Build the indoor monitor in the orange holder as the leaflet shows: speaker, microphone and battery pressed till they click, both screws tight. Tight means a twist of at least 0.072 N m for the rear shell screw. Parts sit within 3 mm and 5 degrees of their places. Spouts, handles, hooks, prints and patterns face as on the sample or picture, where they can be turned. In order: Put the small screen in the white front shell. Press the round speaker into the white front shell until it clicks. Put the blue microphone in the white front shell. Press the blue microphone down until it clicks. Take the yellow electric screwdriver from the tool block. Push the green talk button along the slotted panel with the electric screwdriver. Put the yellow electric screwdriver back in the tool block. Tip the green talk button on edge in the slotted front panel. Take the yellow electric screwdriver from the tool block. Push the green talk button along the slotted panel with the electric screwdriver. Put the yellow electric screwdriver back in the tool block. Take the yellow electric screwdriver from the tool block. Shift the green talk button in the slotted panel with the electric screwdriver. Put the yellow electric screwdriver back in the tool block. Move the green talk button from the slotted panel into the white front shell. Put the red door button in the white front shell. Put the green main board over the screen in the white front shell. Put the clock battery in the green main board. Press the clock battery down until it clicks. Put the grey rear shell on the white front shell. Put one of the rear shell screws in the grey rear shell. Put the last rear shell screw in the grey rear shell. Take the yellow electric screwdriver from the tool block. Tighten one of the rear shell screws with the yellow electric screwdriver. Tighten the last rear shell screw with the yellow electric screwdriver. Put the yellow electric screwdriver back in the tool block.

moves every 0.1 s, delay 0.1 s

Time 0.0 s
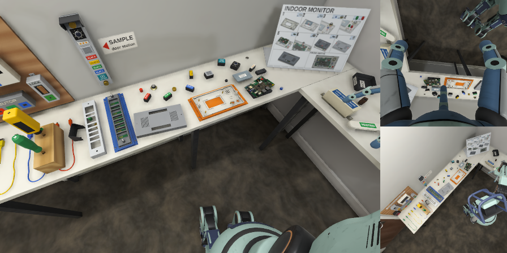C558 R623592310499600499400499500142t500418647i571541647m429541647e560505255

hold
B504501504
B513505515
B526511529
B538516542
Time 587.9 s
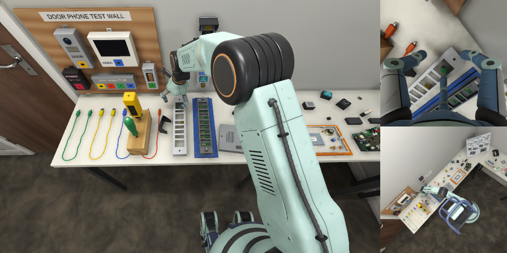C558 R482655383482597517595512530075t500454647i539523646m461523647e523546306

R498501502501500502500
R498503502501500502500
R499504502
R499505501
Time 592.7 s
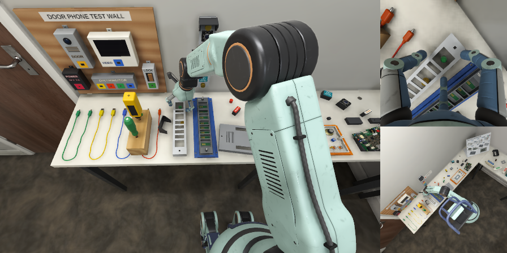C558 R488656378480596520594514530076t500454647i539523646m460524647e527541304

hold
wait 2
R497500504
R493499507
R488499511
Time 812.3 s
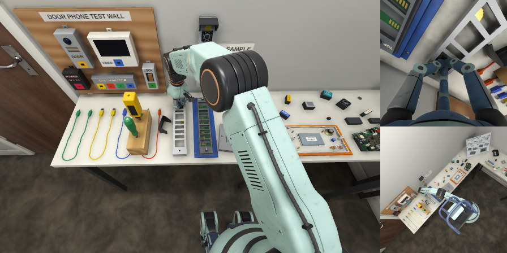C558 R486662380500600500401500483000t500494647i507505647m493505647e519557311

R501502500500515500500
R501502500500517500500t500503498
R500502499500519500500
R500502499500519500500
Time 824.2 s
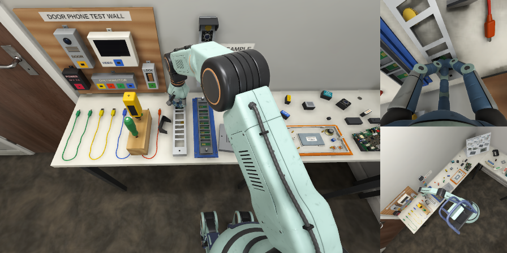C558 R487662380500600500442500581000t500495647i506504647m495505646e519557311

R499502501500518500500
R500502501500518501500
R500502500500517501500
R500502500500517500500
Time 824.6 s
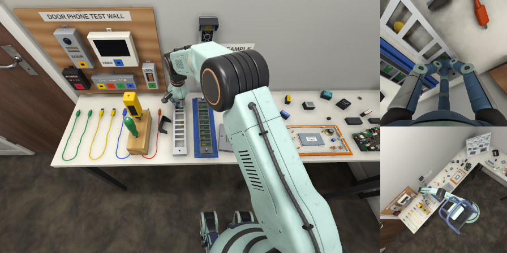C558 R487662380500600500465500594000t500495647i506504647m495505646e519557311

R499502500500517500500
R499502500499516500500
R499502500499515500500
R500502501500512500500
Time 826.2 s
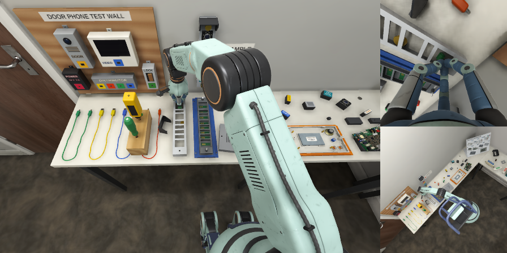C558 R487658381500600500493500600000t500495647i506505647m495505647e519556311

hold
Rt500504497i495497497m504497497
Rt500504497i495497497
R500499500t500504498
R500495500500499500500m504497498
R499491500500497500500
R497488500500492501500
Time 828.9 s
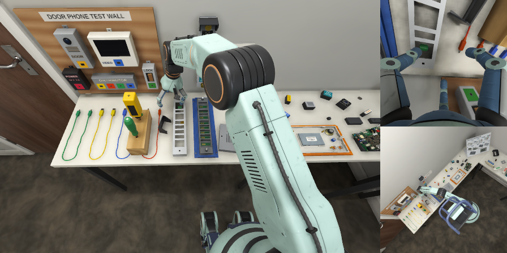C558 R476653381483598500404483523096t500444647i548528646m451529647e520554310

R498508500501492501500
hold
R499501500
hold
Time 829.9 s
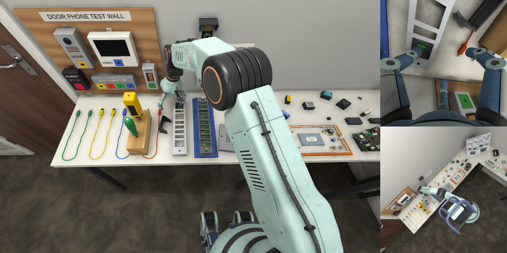C558 R475657381481598500403481512096t500444647i548528646m451529647e520556311

R501506501
R500505500
R500504500
R500503500
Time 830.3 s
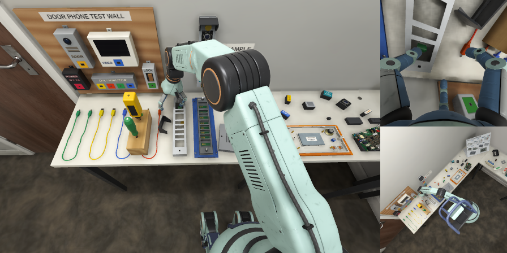C558 R475659381481598500403481514096t500444647i548528646m451529647e519557311

R500502500
hold
R499501500
R498501500500499500500
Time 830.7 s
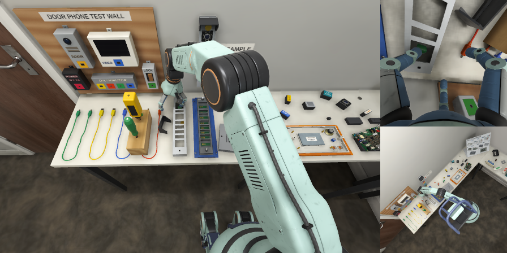C558 R475660382481598500403481514096t500444647i548528646m451529647e519558311

R497501499
R496501499500498500500
R495501500
R495501500501498500500
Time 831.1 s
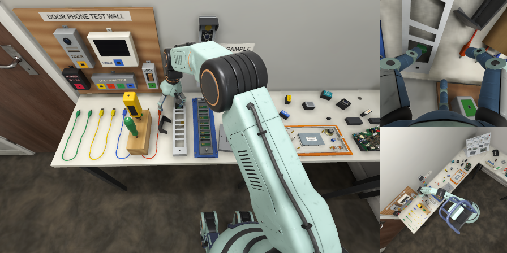C558 R474660381481598500403481513096t500444647i548528646m451529647e519558311

R495501500
R495501500500498501500
R496500500
R497501499500498500500
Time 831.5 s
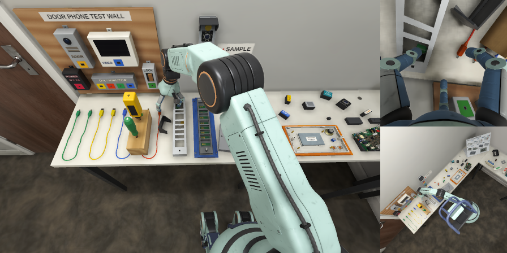C558 R472660381481598500402482510096t500444647i548528646m451529647e518559311

R497501499
hold
R498500500500499501500
hold
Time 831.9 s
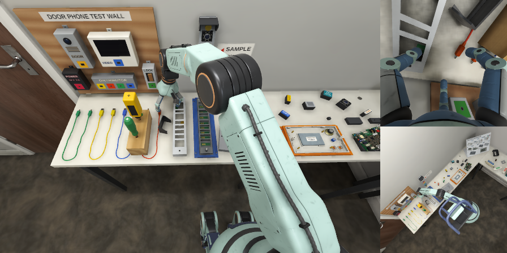C558 R471660381482598499402482508096t500444647i548528646m451529647e517559311

hold
R501499500
R501498500
hold
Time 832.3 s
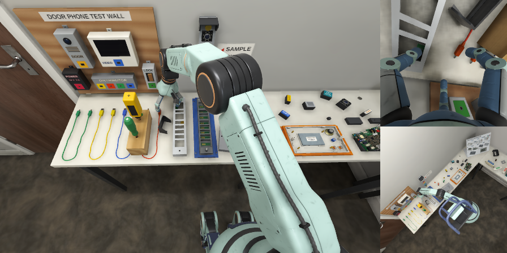C558 R471659381481598499402481507096t500444647i548528646m451529647e517559311

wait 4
R501500500
R502500500
R502501500
hold
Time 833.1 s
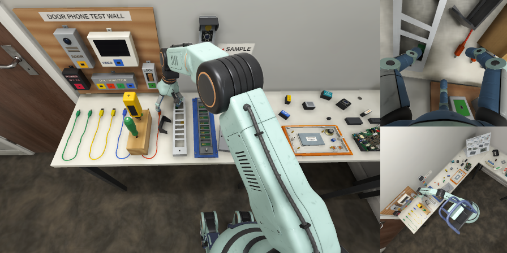C558 R471659381481598499402481507096t500444647i548528646m451529647e517559311

R501501500
R501501500
hold
R500501500
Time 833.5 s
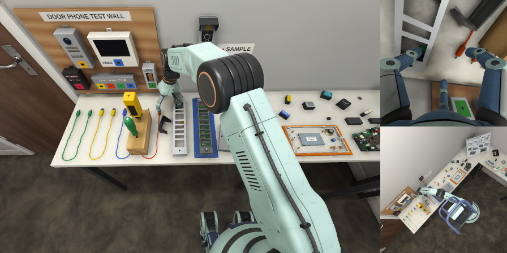C558 R472660381481598499402481507096t500444647i548528646m451529647e517559311

R500501500
R501501500
R502501500
R502500500
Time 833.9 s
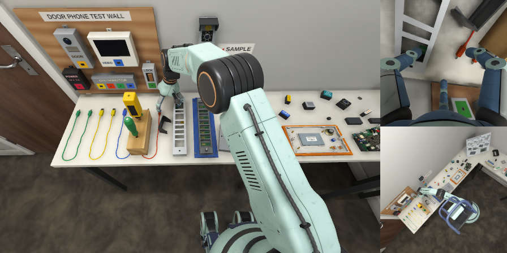C558 R472660381481598499402481507096t500444647i548528646m451529647e518559311

R502500500
R502501500
hold
R501501500
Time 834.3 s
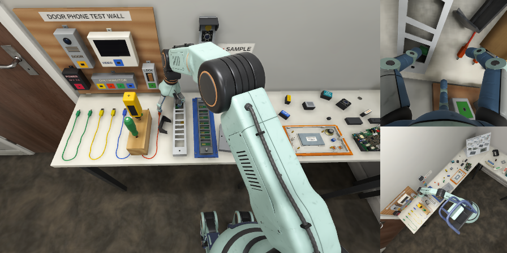C558 R473660381481598499402481507096t500444647i548528646m451529647e518559311

R501501500
R501501501
R501501501
R501502500
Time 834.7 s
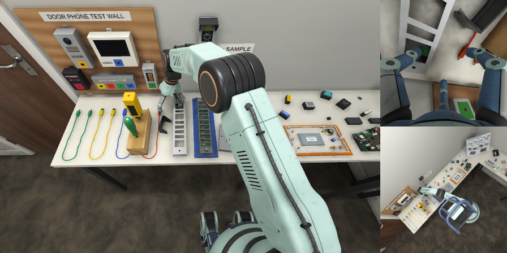C558 R473660381481598499402481507096t500444647i548528646m451529647e518559311

hold
R500502500
R500503500
R500503500
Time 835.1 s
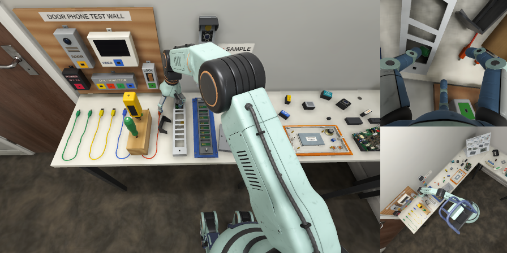C558 R474661381481598499402481507096t500443647i548528646m451529647e518559312

R500503500t500501500
R500503500
hold
R500502500
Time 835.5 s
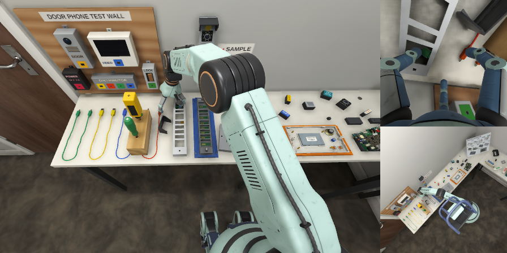C558 R474662381481598499402481507096t500444647i548528646m451529647e518559312

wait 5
R500500500
hold
R500499500
hold
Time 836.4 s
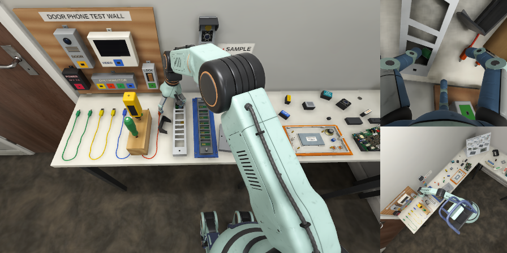C558 R474662381481598499402481507096t500444646i548528646m451529647e518559312

hold
R499499500
hold
R498499500
hold
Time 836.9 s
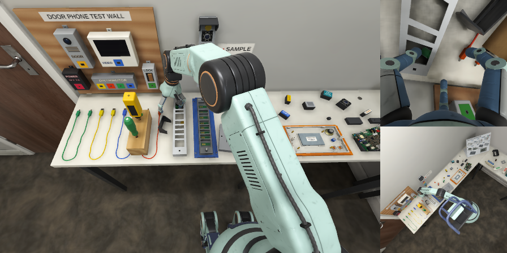C558 R474661381481598499402481507096t500444647i548528646m451529647e518559312

hold
hold
R500499500
R499497500
R499496500
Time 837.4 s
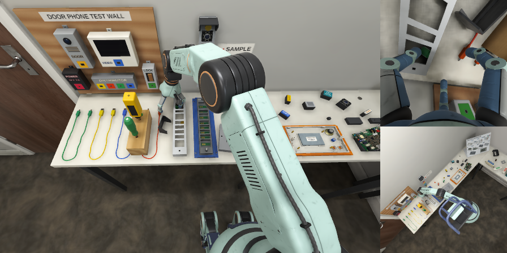C558 R473661381481598499402481507096t500443647i548528646m451529647e518559311

R499495500
R498496500
R496498500
R496500500
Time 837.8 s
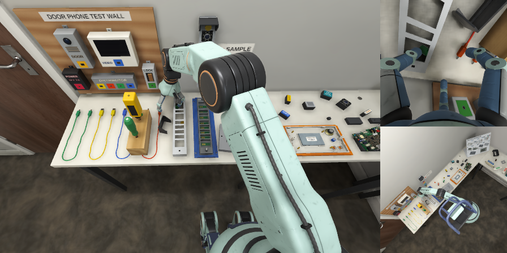C558 R472659381481598499402481507096t500444647i548528646m451529647e518558311

R498500500
R499500500
hold
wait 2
R501500500
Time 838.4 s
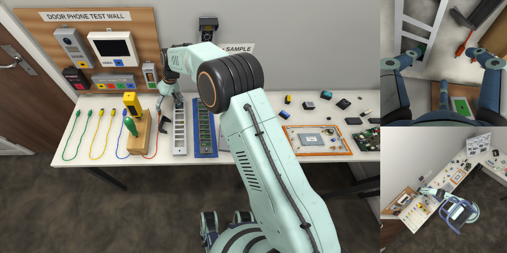C558 R471659381481598499402481507096t500444647i548528646m451529647e517559311

R502500500
R503501500
R503501500
R503502500
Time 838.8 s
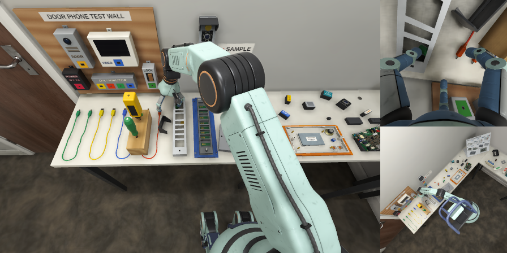C558 R472660381481598499402481507096t500444647i548528646m451529647e518558311

R502502501
R501502501
R501502500
R501502500
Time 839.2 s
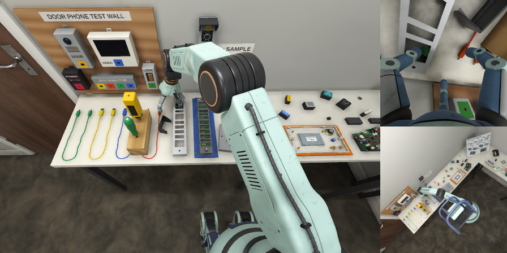C558 R473660381481598499402481507096t500444647i548528646m451529647e518559311

R500502500
hold
R500502500
R500502500
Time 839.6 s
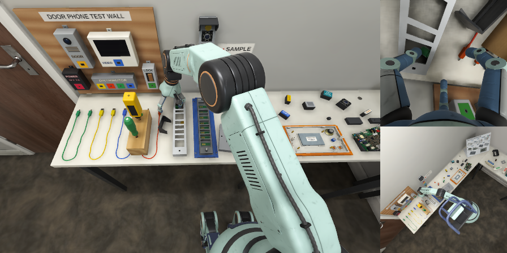C558 R473661381481598499402481507096t500444647i548528646m451529647e518559312

R500502500
R500502500
R500503500
R500503500
R500503500
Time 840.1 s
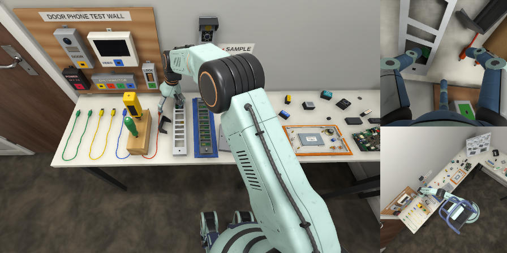C558 R473662381481598499402481507095t500444646i548528646m451529647e518559312

R500504500t500499500
hold
R499504500
hold
Rt500499501
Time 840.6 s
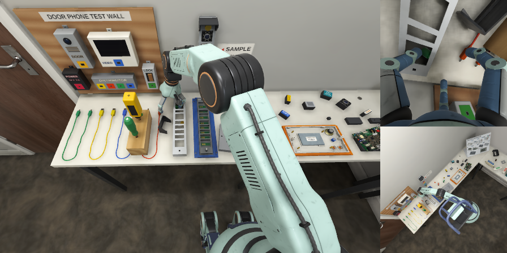C558 R473662381482598499402482507096t500444646i548528646m451529647e518560312

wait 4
R500503500
R501501500
R502500500
R502499500
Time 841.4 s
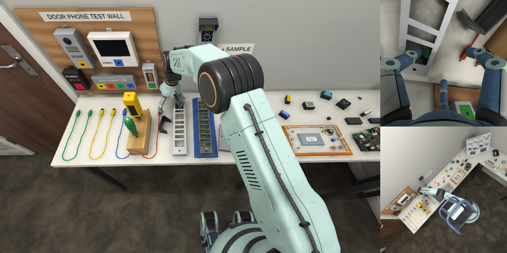C558 R474662381482598499402482507096t500444647i548528646m451529647e518559312

R501497500
R500496500
R498495500
R496495500t500501500
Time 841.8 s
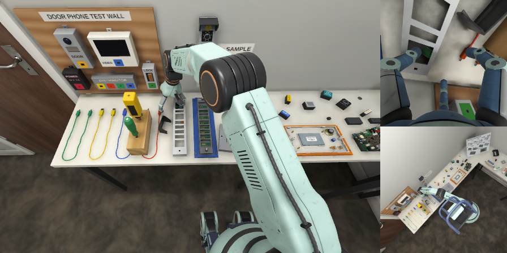C558 R474661381481598499402481507096t500443647i548528646m451529647e519558311

R495495499
R494495499
R494497500
R495500500
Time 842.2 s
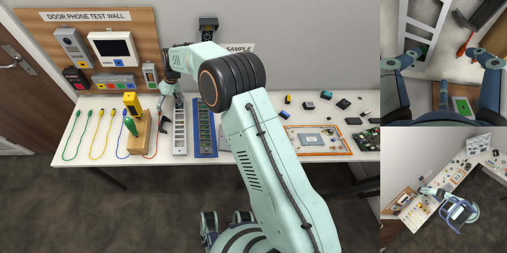C558 R472658381481598499402481507096t500444647i548528646m451529647e518558311

R497501500
R499501500
R499501500
R499502500
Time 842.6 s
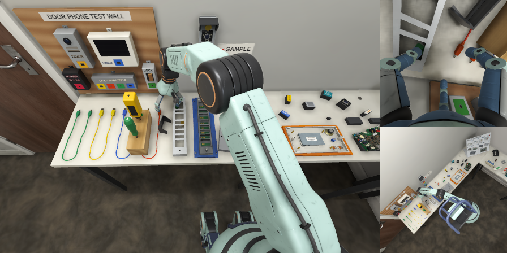C558 R471659381481598499402481507096t500444647i548528646m451529647e517559311

hold
Rt500500499
R499502500
hold
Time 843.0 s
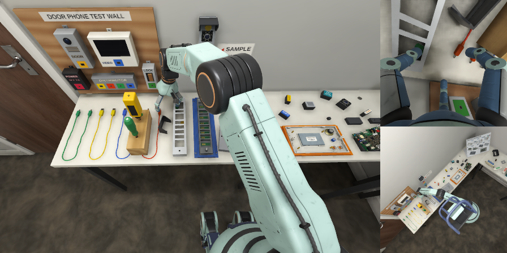C558 R471659381481598499402481507096t500444647i548528646m451529647e517559311

R500501500
R501500500
R502499500
R502499500t500500501
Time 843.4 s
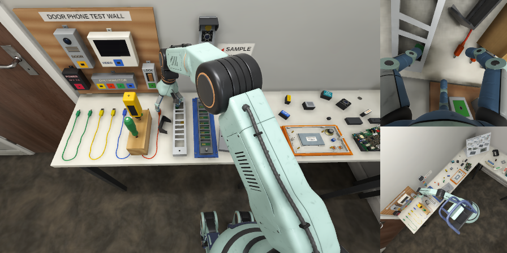C558 R471659381481598499402481507096t500444646i548528646m451529647e517559311

hold
R501500500
hold
hold
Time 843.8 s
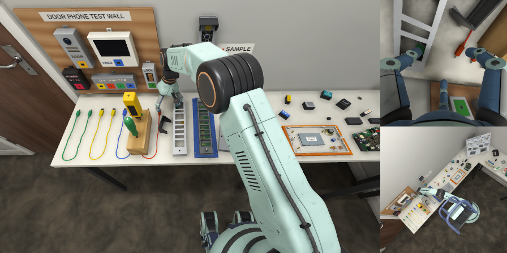C558 R471659381481598499402481507096t500444647i548528646m451529647e517559311

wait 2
R500501500
R501501500
R502501500t500499499
R503501500
